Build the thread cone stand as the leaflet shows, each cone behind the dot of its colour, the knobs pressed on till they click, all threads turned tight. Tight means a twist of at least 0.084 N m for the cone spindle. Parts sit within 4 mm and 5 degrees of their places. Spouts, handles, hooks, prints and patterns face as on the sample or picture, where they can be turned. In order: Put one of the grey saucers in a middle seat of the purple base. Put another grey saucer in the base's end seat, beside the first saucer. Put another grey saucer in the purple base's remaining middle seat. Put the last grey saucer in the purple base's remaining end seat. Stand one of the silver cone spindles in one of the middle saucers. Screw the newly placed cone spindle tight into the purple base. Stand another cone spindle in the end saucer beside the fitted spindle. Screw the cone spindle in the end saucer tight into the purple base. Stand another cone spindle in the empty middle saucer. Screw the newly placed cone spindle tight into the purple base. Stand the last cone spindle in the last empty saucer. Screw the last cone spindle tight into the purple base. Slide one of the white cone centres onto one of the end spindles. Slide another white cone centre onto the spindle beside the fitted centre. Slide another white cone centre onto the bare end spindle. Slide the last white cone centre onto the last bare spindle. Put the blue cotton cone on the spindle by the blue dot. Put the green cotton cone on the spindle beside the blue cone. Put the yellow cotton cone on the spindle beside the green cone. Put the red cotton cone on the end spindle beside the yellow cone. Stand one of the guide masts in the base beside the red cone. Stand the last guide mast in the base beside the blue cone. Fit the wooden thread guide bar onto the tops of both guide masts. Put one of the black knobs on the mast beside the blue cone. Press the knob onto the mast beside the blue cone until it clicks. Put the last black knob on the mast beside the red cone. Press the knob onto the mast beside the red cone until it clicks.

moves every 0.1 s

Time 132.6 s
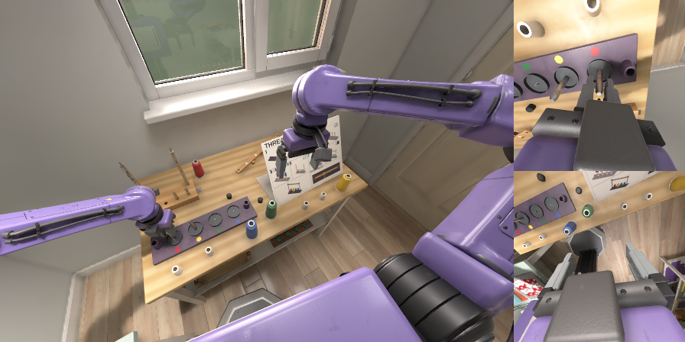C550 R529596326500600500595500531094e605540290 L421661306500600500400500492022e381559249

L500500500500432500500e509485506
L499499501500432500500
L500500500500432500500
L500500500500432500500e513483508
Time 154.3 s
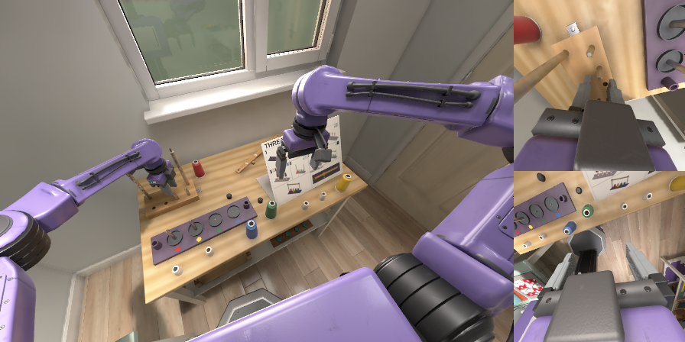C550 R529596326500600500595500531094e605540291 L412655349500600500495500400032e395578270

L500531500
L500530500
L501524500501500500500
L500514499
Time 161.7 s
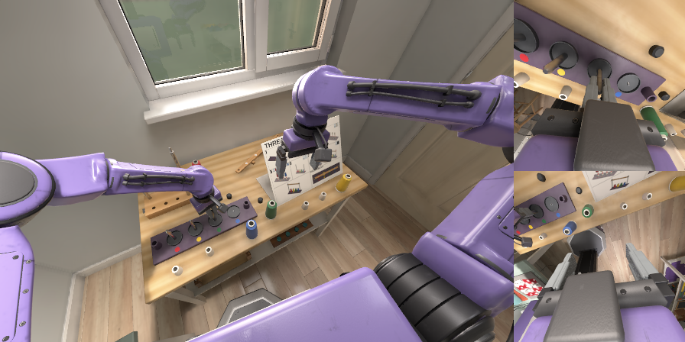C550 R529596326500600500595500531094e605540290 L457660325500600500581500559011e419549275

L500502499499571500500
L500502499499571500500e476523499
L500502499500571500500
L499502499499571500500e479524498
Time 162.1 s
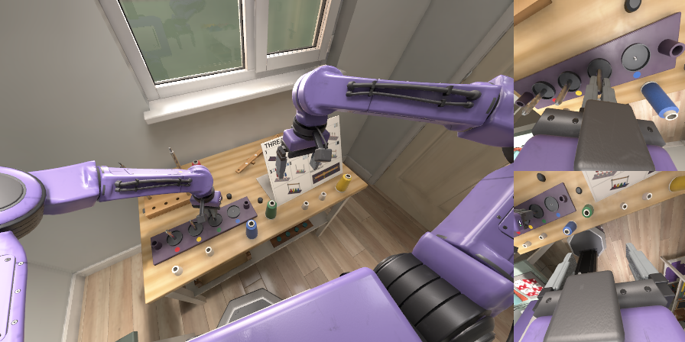C550 R529596326500600500595500531094e605540290 L457660325500600500598500481011e411556275

L499502499499571500500
L499502499499571500500e483524498
L499502499500571500500
L499502499500571500500e485523497
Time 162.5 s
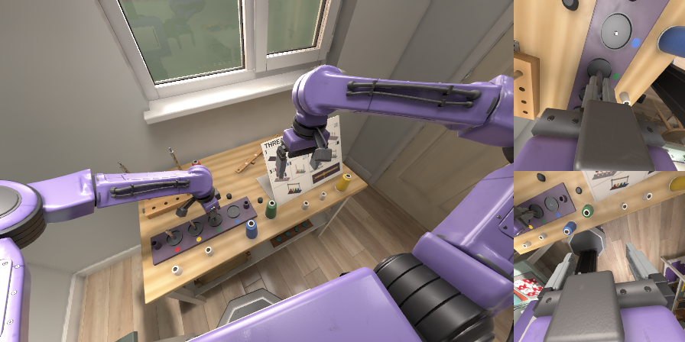C550 R529596326500600500595500531094e605540290 L457660325500600500554500416011e405563274

L499502499500571500500
L499502499500571501500e489520497
L499502499500571501500
L499502499500571501500e491520497
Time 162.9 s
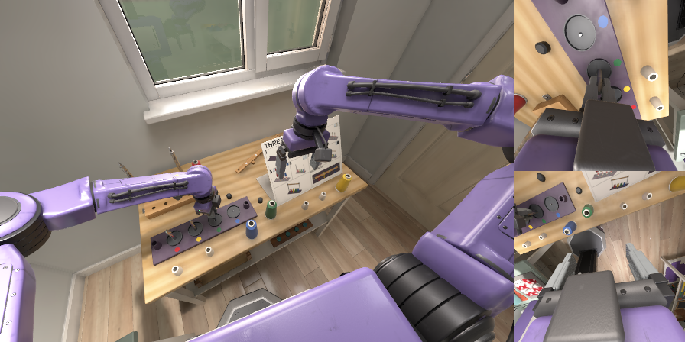C550 R529596326500600500595500531094e605540290 L457660325500600500476500403011e402569273

L499502499500571501500
L499502499500571501500e493518497
L499502499500571500500
L500502499500571500500e494518497
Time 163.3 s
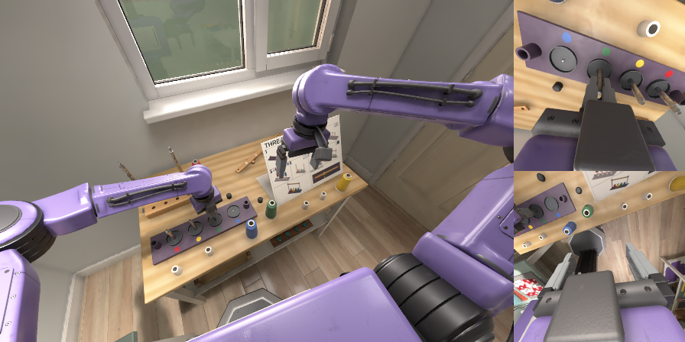C550 R529595326500600500595500531094e605540290 L457660325500600500413500451011e399574272

L500502499500571500500
L500502499500571500500e495518496
L500502499500571500500
L500502499500571500500e494518495
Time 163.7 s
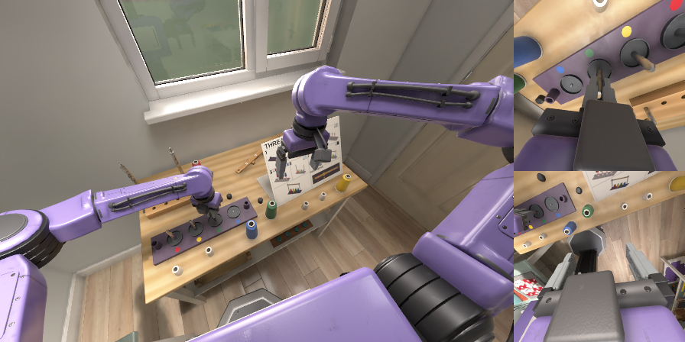C550 R529596326500600500595500531094e605540290 L457661325500600500405500530011e398581271

L500502499500571500500
L500502499500571500500e495518495
L500502499500567500500
L500502499500548500500
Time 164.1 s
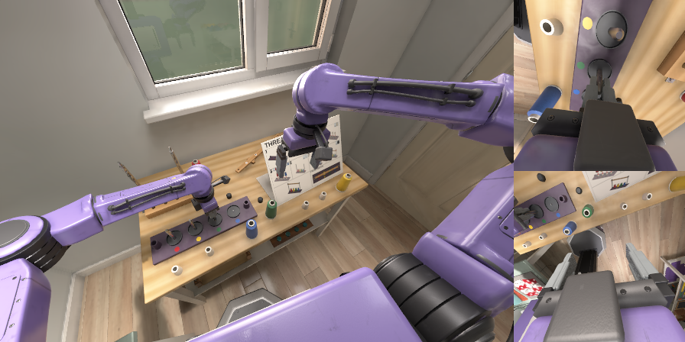C550 R529595326500600500595500531094e605540290 L458660325500600500454500589011e397584270

hold
L500502499500510500500
hold
hold
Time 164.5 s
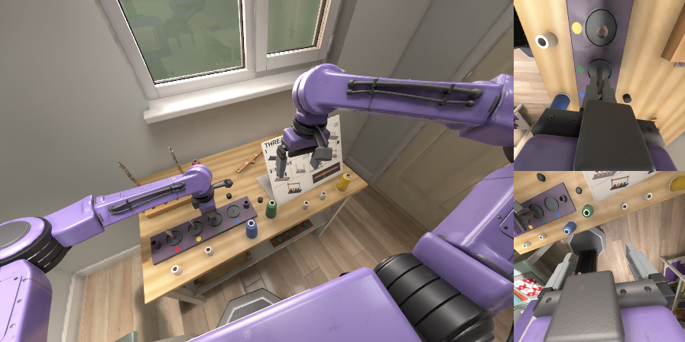C550 R529595326500600500595500531094e605540290 L457660325500600500467500595011e397585270

hold
L500502499500500500511
hold
hold
hold
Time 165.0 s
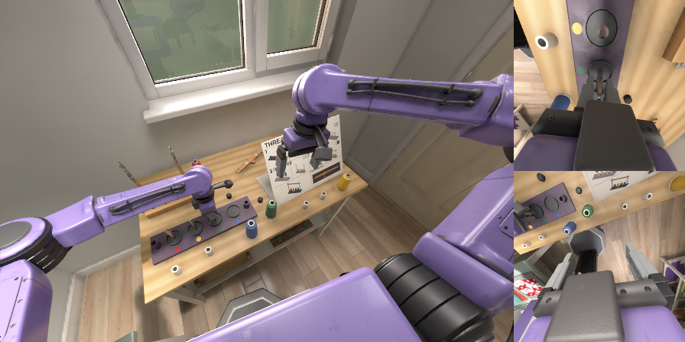C550 R529595326500600500595500531094e605540290 L457660325500600500467500595022e397586270

L500499500500488500500
L500499500500467500500e500496500
L500499500500448500500
L499500500500437500500
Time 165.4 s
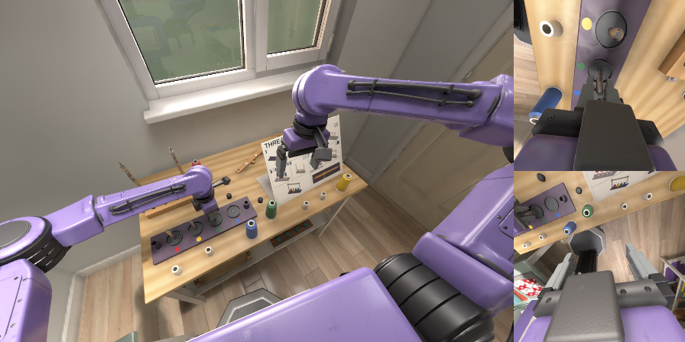C550 R529596326500600500595500531094e605540290 L458661325500600500441500581022e397585270

L499500500500433500500e501486502
Re500500499 L500500501500431500500
L500500500500431500500e502487502
L500499500500431500500
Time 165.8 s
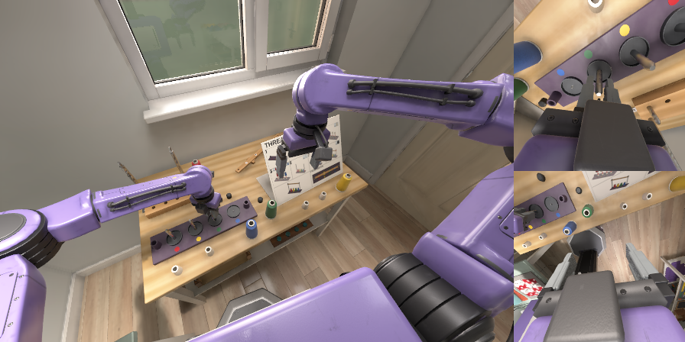C550 R529595326500600500595500531094e605540290 L457660325500600500401500516022e398580271

L500500500500431500500e503487502
L500500500500431500500
L500500500500431500500e504486502
L500500500500431500500
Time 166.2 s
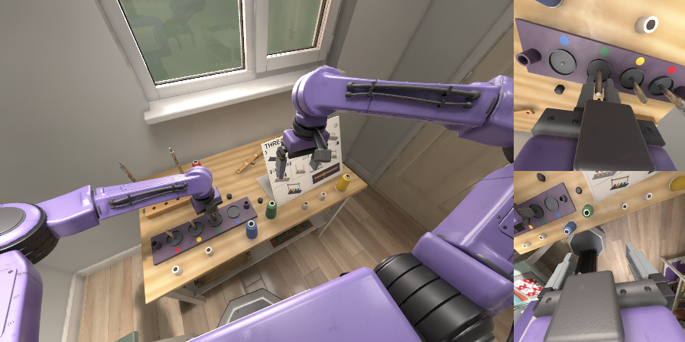C550 R529596326500600500595500531094e605540290 L457661325500600500420500440022e399576272

L500499500500431500500e508485504
L500499500500432500500
L500500499500432500500e508485503
L500500500500432500500
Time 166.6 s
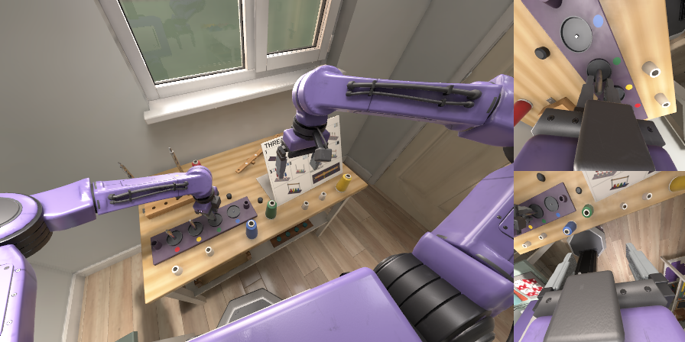C550 R529596326500600500595500531094e605540290 L457661325500600500487500401022e402569273

L500500500499431500500e510483503
L499500500499431500500
L500500500500431500500e512483503
L500499500500431500500
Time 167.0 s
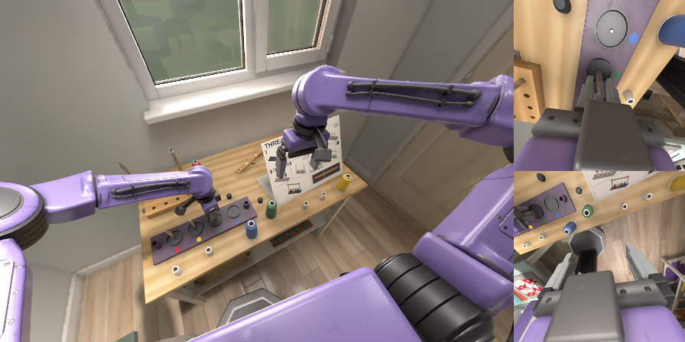C550 R529596326500600500595500531094e605540290 L457661325500600500562500421022e406564274

L500499500500431500500e514482502
L500499500500431500500
L500500500500432500500e516482502
L500500500500432500500
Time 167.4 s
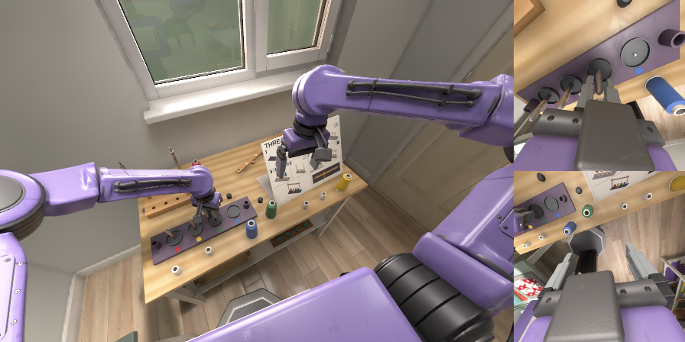C550 R529596326500600500595500531094e605540290 L457660325500600500599500489022e411557275

L500500500500431500500
L500500500500431500500e521481501
L500500500500431500500
L500500500500432500500
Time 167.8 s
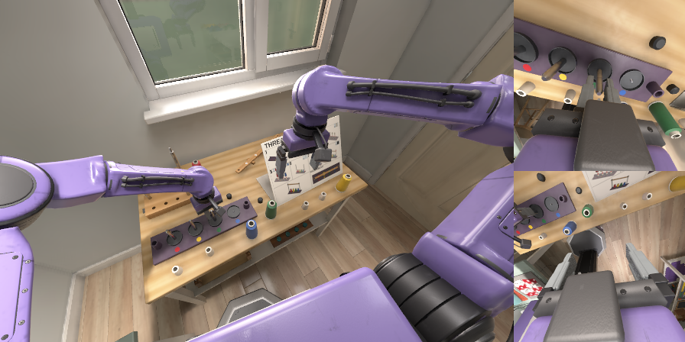C550 R529596326500600500595500531094e605540290 L457661325500600499577500564022e418551276

L500499500500432500500e525483499
L500499500500432500500
L500499500500431500500
L500500500500431500500e529487499
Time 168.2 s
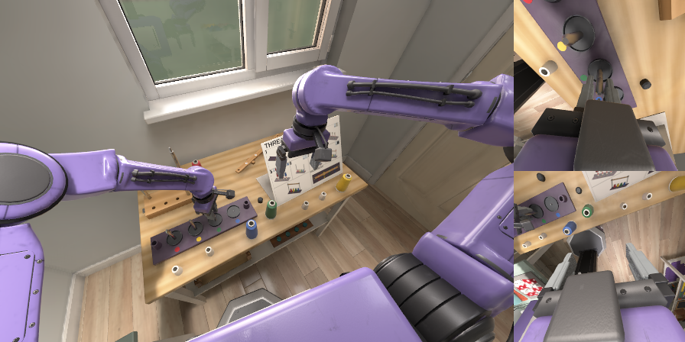C550 R529596326500600500595500531094e605540290 L458660325501600500508500600022e427545275

L500500500500431500500
L500500500500432500500
L499500500501444500500e533491497
L499500500501465500500
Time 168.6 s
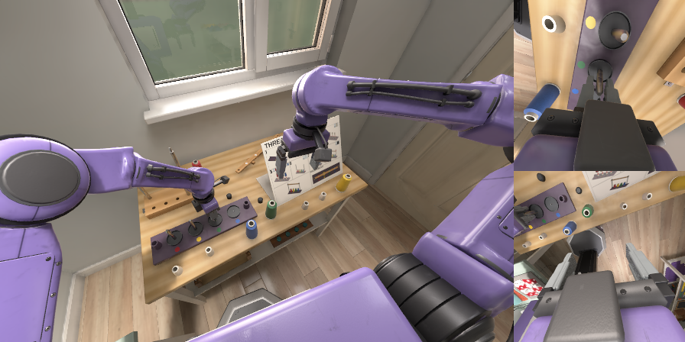C550 R529596326500600500595500531094e605540290 L458661325501600500436500577022e438541275

hold
hold
hold
hold
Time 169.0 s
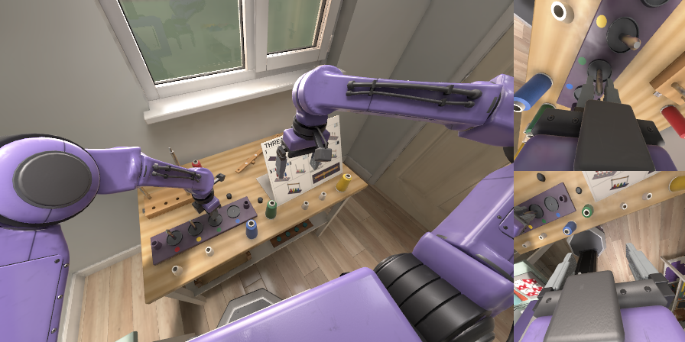C550 R529596326500600500595500531094e605540290 L457661325501600501426500567022e440540274

L500500500499500500478
hold
L500500500500500500500
hold
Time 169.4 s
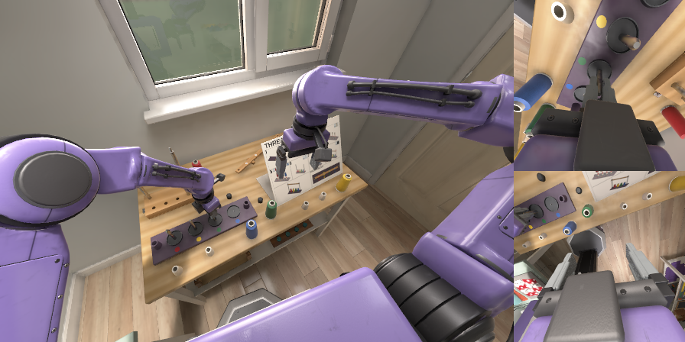C550 R529596326500600500595500531094e605540290 L457661325501600501426500567011e440540274

L500500500500504500500
L500500500500522500500
L500500500500543500500
L501500500500559500500e474507503
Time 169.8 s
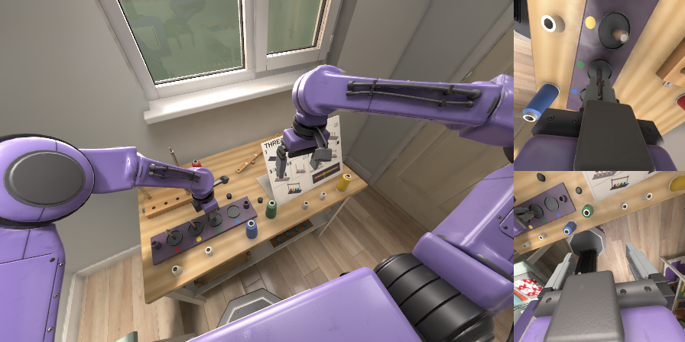C550 R529596326500600500595500531094e605540290 L457661325501600500449500586011e438541275

L501500500500566500500
L501500500500568500500
L501500499500569500500e468514502
L501500499500569500500
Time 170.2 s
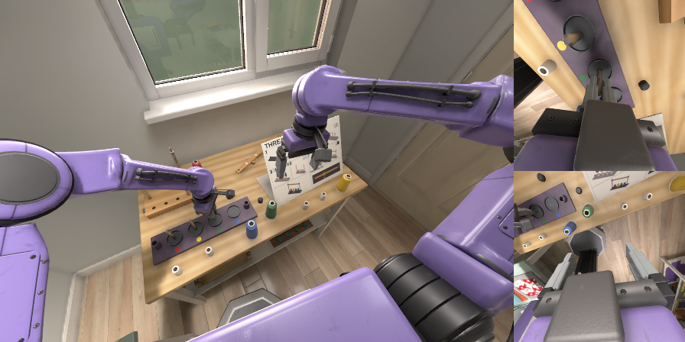C550 R529596326500600500595500531094e605540290 L457661325500600500525500597011e429544275

L501500499500569500500
L501500499500568500500e471518500
L501500499500568500500
L501500499500568500500
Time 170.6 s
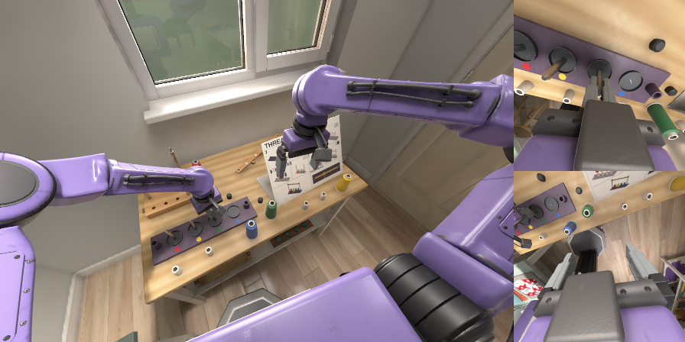C550 R529596326500600500595500531094e605540290 L457661325500600500587500550011e419550275

L500500499500569500500e475521499
L500500499499569500500
L500500498499569500500
L500500498499568500500e480522498
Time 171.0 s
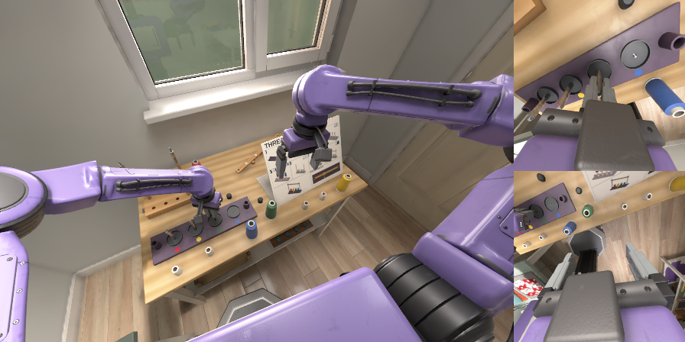C550 R529596326500600500595500531094e605540290 L457661325500600500596500472011e412556275

L500500498500568500500
L500500499499568500500
L500500499499569500500e487519498
L500500499500569500500e486520497
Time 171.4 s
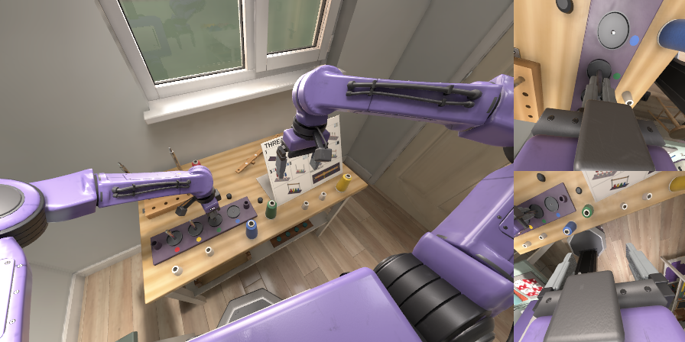C550 R529596326500600500595500531094e605540290 L458661325500600500548500412011e406563275

L499500499500569500500
L499500499500569500500e489518497
L499500499500569500500e490519497
L499500499500568501500
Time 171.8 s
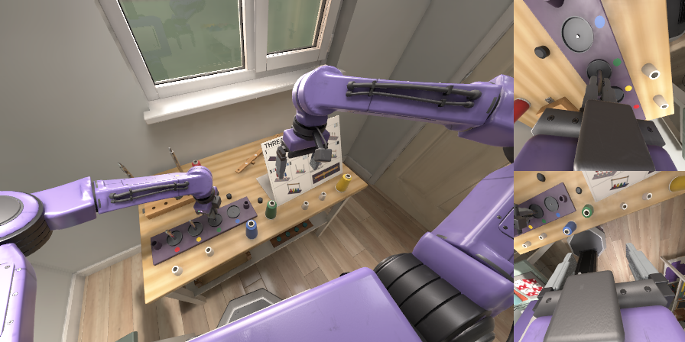C550 R529596326500600500595500531094e605540290 L457661325500600500470500405011e402569273

L499500500500568500500e492518497
L499500500500568500500
L499500500500569500500e492518496
L500500500501569500500
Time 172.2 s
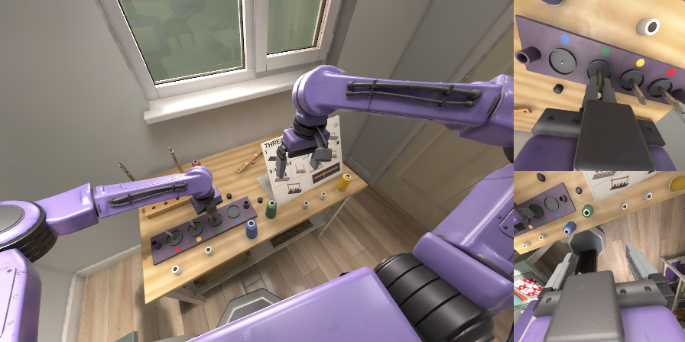C550 R529596326500600500595500531094e605540290 L457661325500600500411500454011e399575273

L500500500501569500500e494517497
L500500500500569500500
L500500500500569500500e495516496
L500500500500569500500
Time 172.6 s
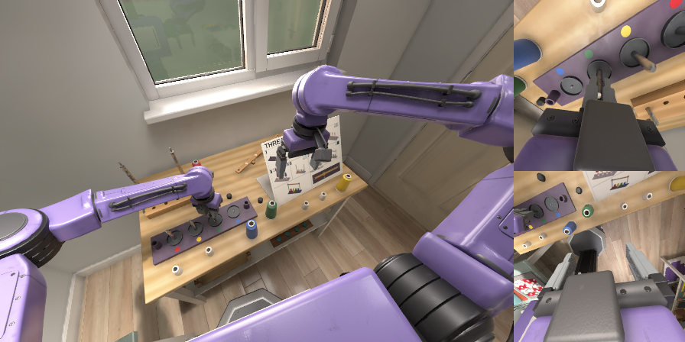C550 R529596326500600500595500531094e605540290 L457661325500600500405500532011e398580271

L500500500500568500500e497516497
L500500500500568500500
L501500500500565500500e498516497
L501500500500547500500
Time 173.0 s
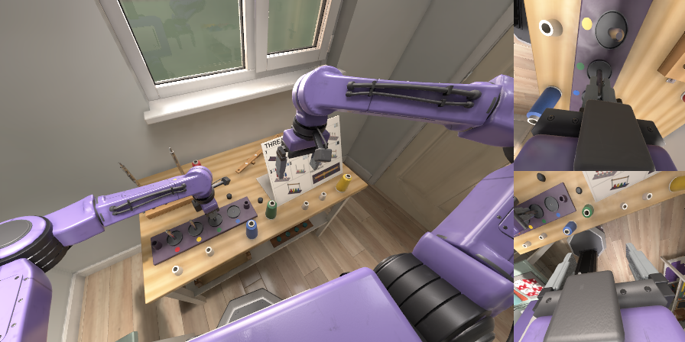C550 R529596326500600500595500531094e605540290 L457661325500600500454500589011e397585270

hold
hold
hold
hold
hold
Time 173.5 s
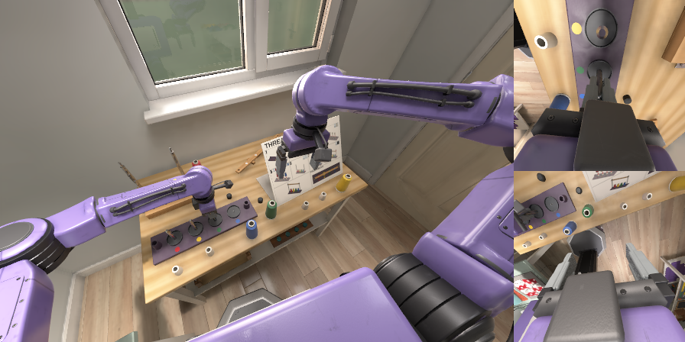C550 R529596326500600500595500531094e605540290 L457661325500600500467500594011e397586270

L501500500500500500511
hold
hold
hold
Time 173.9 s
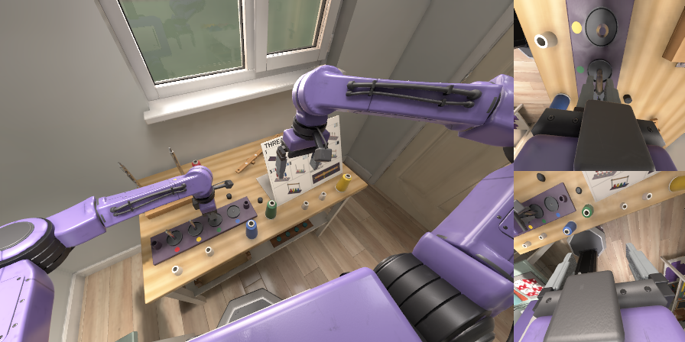C550 R529596326500600500595500531094e605540290 L458661325500600500467500594022e397586270

L499500499500488500500
L499500499500467500500
L500499500500448500500e500489501
L500499500500437500500
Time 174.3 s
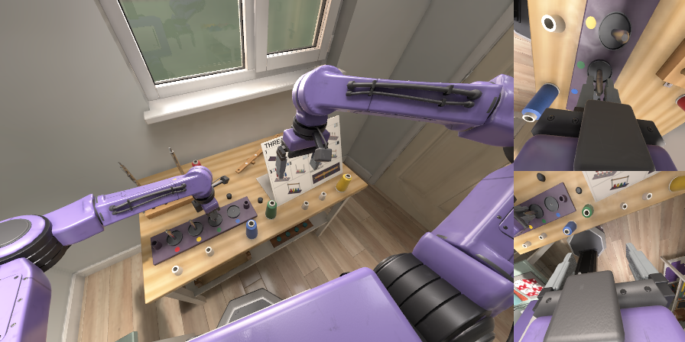C550 R529596326500600500595500531094e605540290 L458661325500600500434500575022e397584271

L500500500500433500500e503488503
L500500500500432500500
L500500500500432500500e503487503
L500499500501432500500
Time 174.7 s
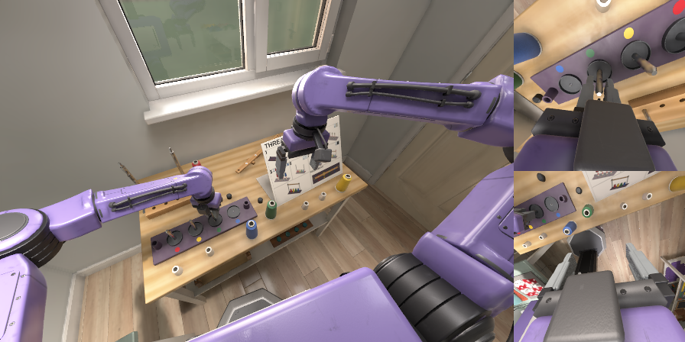C550 R529596326500600500595500531094e605540290 L457661325500600500400500506022e398580272

L500500500500432500500e505485503
L500499500500432500500e505485503
L500500500500432500500
L500499500500432500500e506485503
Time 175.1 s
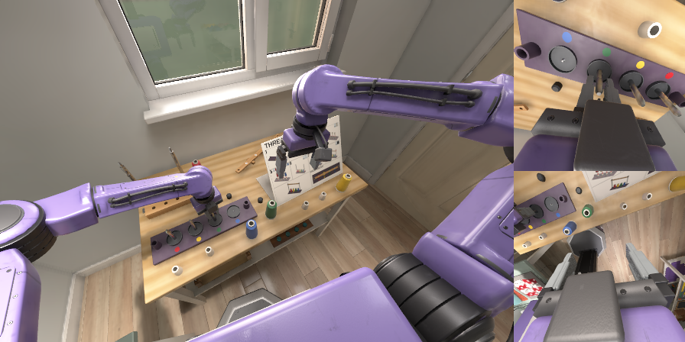C550 R529596326500600500595500531094e605540290 L457661325500600501425500434022e400574272

L499500500500432500500
L499500500500432500500e508483503
L500500500500432500500e509483503
L500500499500432500500
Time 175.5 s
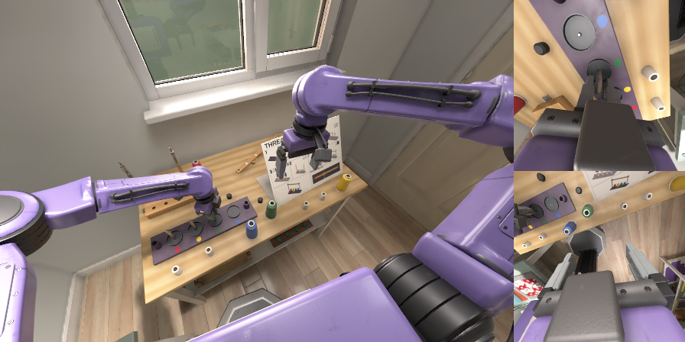C550 R529596326500600500595500531094e605540290 L457661325499600500494500400022e402569274

L500499500500431500500e510484503
L500499500500432500500
L500500500500432500500
L500500500500432500500e514482503
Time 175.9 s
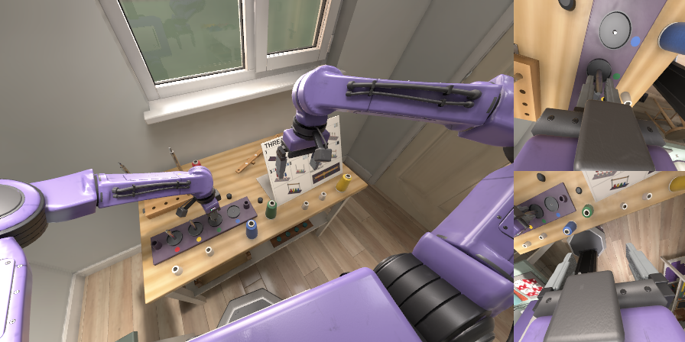C550 R529596326500600500595500531094e605540290 L458661325499600500567500426022e406563275

L500500500500432500500
L500499500500432500500e514484502
L500500500500432499500
L500500500500432499500
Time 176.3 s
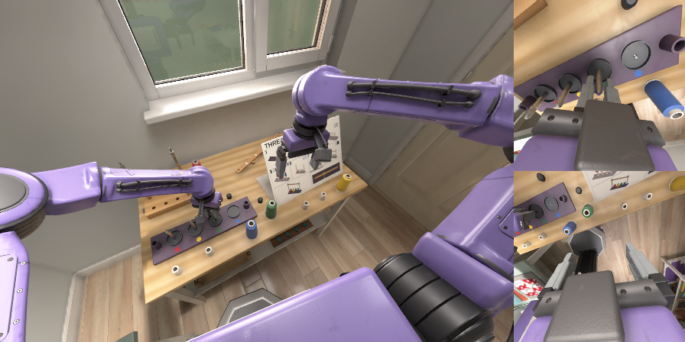C550 R529596326500600500595500531094e605540290 L458661325500600500600500496022e411557275

L500500500500432500500e520480501
L500499500500432500500
L500499500500432500500
L500500500500432500500e525482500
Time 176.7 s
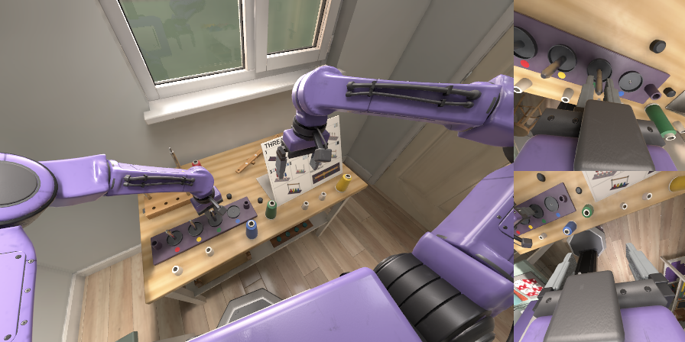C550 R529596326500600500595500531094e605540290 L458661325500600500580500561022e419550276

L500500500500432500500
L500500500500432500500
L499499500500432500500e527486498
L499499500500432500500
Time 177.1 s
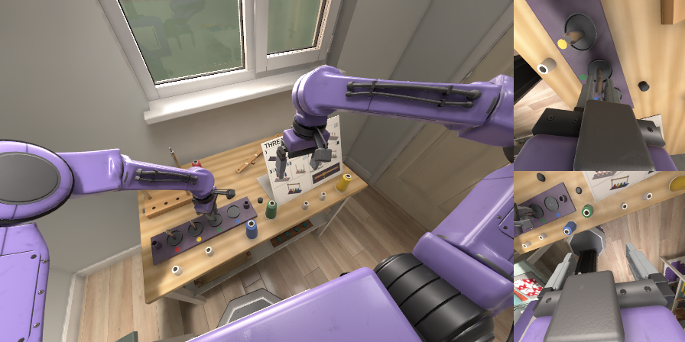C550 R529596326500600500595500531094e605540290 L458661325501600500503500600022e428545276

L500500500500432500500
L500500500500432500500e529490498
L500500500500444500500
L500500500500465500500
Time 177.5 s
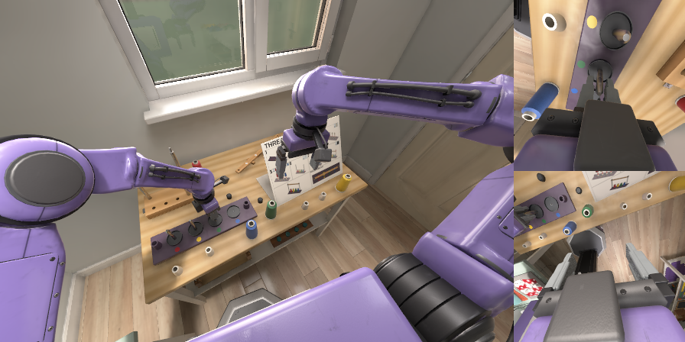C550 R529596326500600500595500531094e605540290 L457661325501600500436500576022e437542275

hold
hold
hold
hold
